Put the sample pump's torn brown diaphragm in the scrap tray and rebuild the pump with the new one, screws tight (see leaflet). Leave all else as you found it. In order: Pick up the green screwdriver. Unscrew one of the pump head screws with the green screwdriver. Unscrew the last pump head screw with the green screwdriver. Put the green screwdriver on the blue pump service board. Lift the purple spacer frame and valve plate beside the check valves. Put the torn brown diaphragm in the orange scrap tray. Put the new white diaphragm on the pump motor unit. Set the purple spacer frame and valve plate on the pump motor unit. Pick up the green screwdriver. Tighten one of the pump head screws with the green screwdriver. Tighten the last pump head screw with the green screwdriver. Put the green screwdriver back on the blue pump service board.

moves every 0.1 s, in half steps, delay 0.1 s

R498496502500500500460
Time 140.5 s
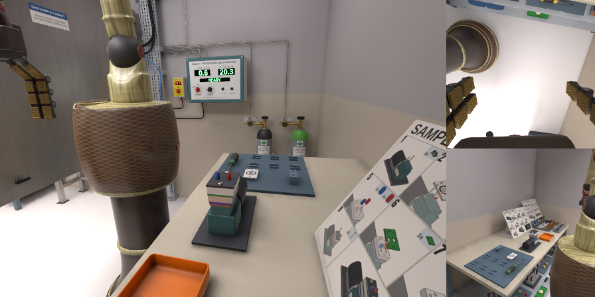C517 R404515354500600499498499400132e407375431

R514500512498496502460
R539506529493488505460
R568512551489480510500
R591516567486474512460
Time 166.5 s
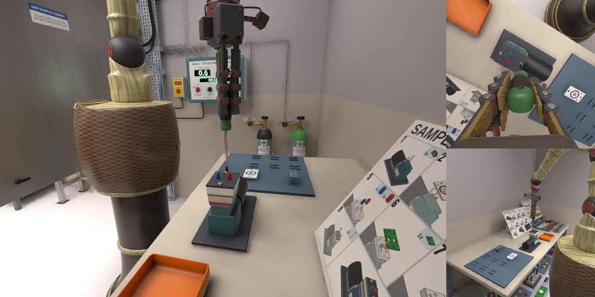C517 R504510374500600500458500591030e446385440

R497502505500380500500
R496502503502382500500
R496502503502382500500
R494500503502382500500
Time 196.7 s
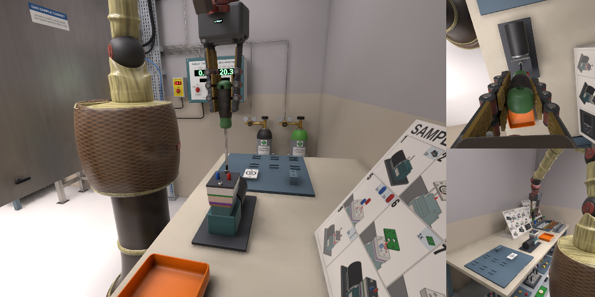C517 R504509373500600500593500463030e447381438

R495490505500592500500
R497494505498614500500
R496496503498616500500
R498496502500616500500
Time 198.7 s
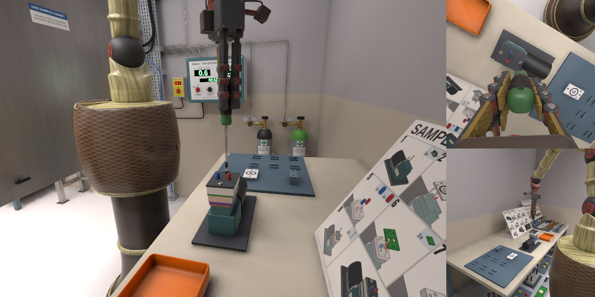C517 R504508374500600500481500598030e447380439

R496496503500610500500
R496504501500568500500
R498512500500526500500
R498510502
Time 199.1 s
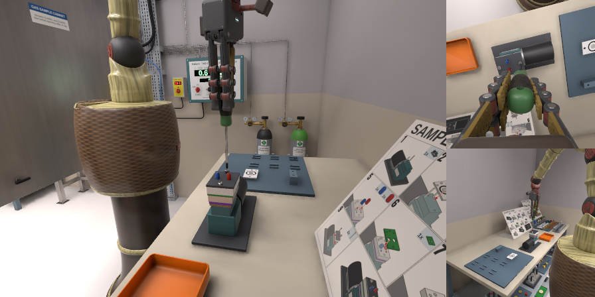C517 R504509373500600501542499591030e447380438

R499502504
Re499514504
hold
hold
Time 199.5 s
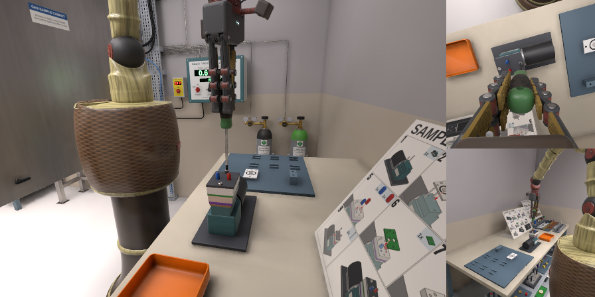C517 R504509373500600500543500590030e447381438

R496500503500452500500
R499500504500402500500
R499500504502382500500
R497500505502380498500
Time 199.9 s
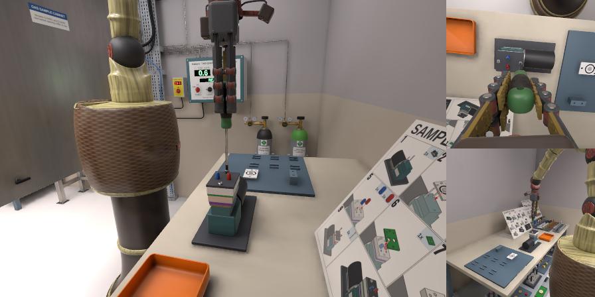C517 R505509374499600500500500600030e447381438

R495500505502380498500
R495500505500380498500
R497500505500380498500
R497500505500380500500
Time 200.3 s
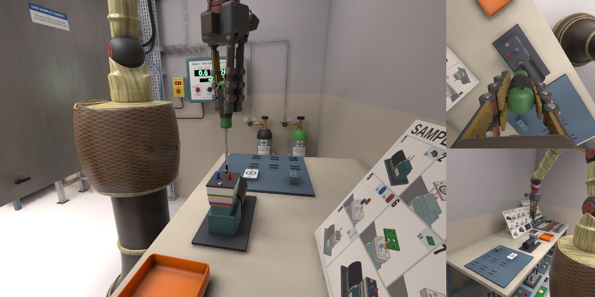C517 R504509374500600500423500564030e447381439

R496500503502380500500
R494500503502380500500
R494500503502382498500
R494500503500382498500
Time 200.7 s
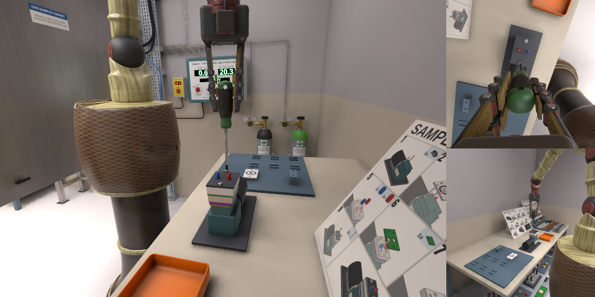C517 R504509374500600500401500483030e447381439

R496500503500380500500
R496500503500380500500
R496500501500380500500
R496500501500380500500
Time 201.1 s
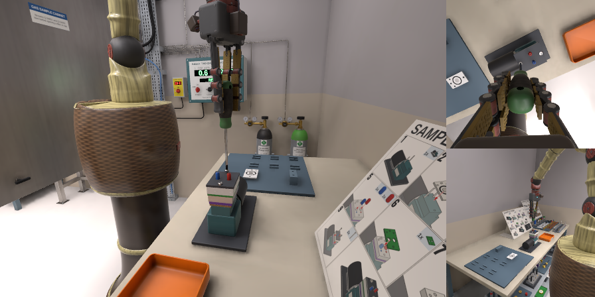C517 R504509374500600500449500414030e447381439

R496500501500380500500
R496500501500380498500
R496500501500380498500
R498500502500380500500
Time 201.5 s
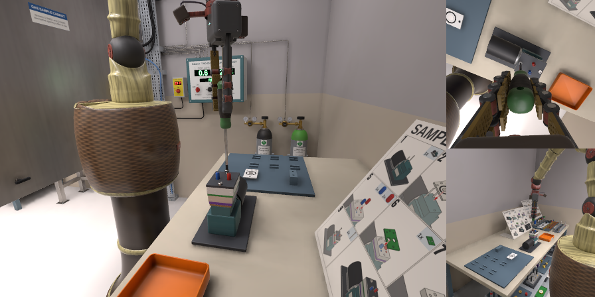C517 R504509373500600500533500406030e447381438

R498500502500380500500
R498498502500388500500
R498490502500430498500
R496482503500480500500
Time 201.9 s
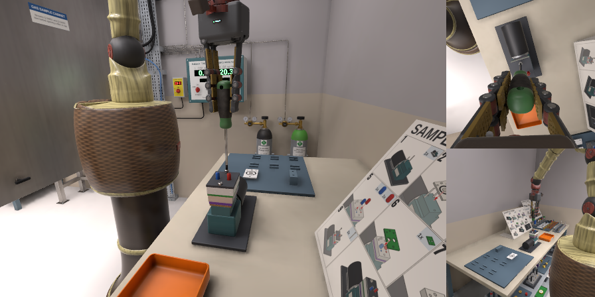C517 R504509373500600500591500459030e447381438

R496482503500544500500
R497490505498592500500
R497496505498612500500
R497496505500616500500
